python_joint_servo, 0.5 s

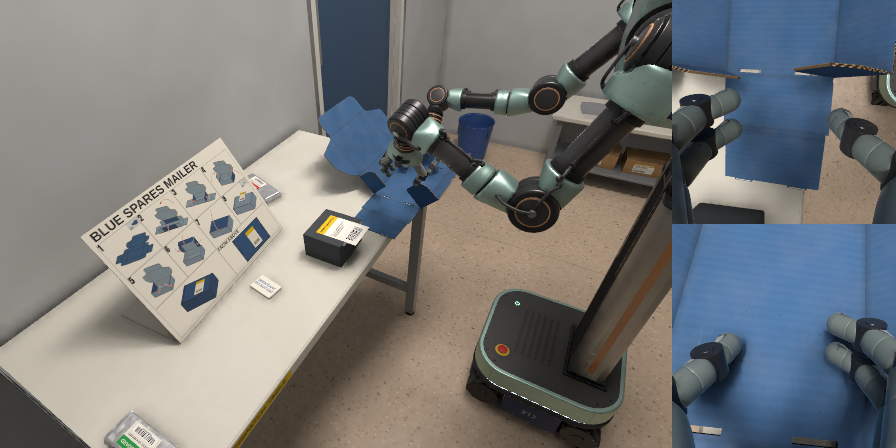R joints 30 -7 55 36 -84 -9, 565 -13 23, -1 67 -74, 99 12 10, 60, tips 0 -39 145, 12 37 147, -12 38 147. L joints 17 13 102 38 -105 9, 525 210 135, 18 -40 -90, -98 1 -20, 61, tips 0 40 146, 12 -38 146, -12 -38 146. Torso joints 761. Base. Camera 176 1077 750, 43 -64 -64, -86 -51 -6
right.servo_j([0.526, -0.129, 0.966, 0.624, -1.473, -0.156])
right.gripper.move(0.060)
right.move_thumb(0.000, -0.039, 0.145)
right.move_index(0.012, 0.037, 0.147)
right.move_middle(-0.012, 0.038, 0.147)
left.servo_j([0.301, 0.227, 1.775, 0.659, -1.828, 0.159])
left.gripper.move(0.061)
left.move_thumb(0.000, 0.040, 0.146)
left.move_index(0.012, -0.038, 0.146)
left.move_middle(-0.012, -0.038, 0.146)
torso.move(0.761)
base.move(0.000, 0.000, 0.000)

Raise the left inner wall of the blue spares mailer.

right.servo_j([0.520, -0.129, 0.950, 0.618, -1.448, -0.177])
right.move_thumb(0.000, -0.039, 0.146)
left.servo_j([-0.077, 0.328, 2.135, 0.451, -1.507, 0.180])
left.move_index(0.012, -0.038, 0.147)
